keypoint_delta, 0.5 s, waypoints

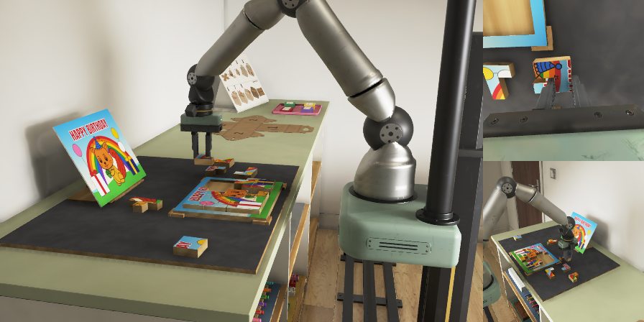R -112 372 1420, 0 100 0, -99 0 17, 24. Camera 1242, 0 26 96, 100 0 0

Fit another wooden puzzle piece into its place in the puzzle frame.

R533502372493501500511501499
